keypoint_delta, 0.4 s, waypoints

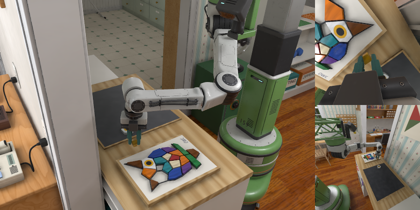R -70 745 881, 0 100 0, -100 0 1, 23. Base. Camera 818, 1 55 84, 100 -3 0

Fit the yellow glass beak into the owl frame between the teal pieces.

R578505426493501491507501506 B500500500
